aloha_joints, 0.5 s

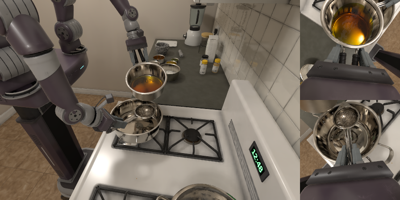R joints 22 12 64 95 101 43 11, 419 -169 113, 47 54 -70, 76 -65 1, 19. L joints -1 8 25 109 43 28 76, 450 110 245, 25 -33 -91, -91 -39 -11, 54. Torso joints 864. Camera 611 -603 590, -13 78 -62, 99 15 -1
[-0.016, 0.144, 0.442, 1.905, 0.753, 0.495, 1.323, 0.58, 0.378, 0.210, 1.118, 1.663, 1.763, 0.755, 0.187, 0.20, 0.864]

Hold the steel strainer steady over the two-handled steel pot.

[-0.079, 0.154, 0.366, 1.928, 0.605, 0.481, 1.516, 0.47, 0.379, 0.210, 1.120, 1.663, 1.765, 0.756, 0.184, 0.00, 0.864]
